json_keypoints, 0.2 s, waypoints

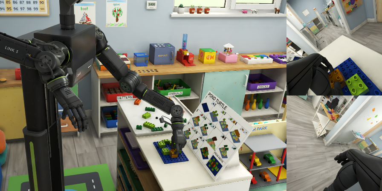R 278 -442 421, -1 0 -100, 92 -39 -1, 81, tips 13 -10 103, 18 89 104, 3 90 105, -11 90 102, -24 88 86. L 558 78 31, -13 -9 -99, -49 87 -1, 17, tips 14 -19 91, 14 -58 92, 5 -38 52, -9 -36 47, -18 -35 43. Base. Camera 675 -1260 910, -19 90 -40, 97 23 5
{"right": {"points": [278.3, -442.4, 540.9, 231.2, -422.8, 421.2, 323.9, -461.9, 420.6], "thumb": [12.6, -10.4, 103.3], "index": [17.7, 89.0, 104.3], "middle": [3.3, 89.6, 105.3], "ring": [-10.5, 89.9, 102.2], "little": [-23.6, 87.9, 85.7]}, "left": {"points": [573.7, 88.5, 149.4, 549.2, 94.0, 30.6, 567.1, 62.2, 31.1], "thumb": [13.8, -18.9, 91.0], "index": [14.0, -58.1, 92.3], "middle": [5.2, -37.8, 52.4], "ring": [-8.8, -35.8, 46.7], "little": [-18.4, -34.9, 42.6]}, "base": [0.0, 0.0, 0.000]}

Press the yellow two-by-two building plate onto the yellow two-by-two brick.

{"right": {"thumb": [12.5, -10.3, 103.3]}, "left": {"points": [574.4, 88.5, 145.2, 553.4, 87.6, 26.6, 563.8, 69.1, 26.8], "thumb": [13.8, -29.7, 86.0], "index": [16.0, -45.7, 86.9], "middle": [5.2, -37.9, 52.4], "ring": [-9.0, -36.0, 46.5], "little": [-18.1, -34.9, 42.6]}, "base": [-0.2, 0.0, 0.000]}
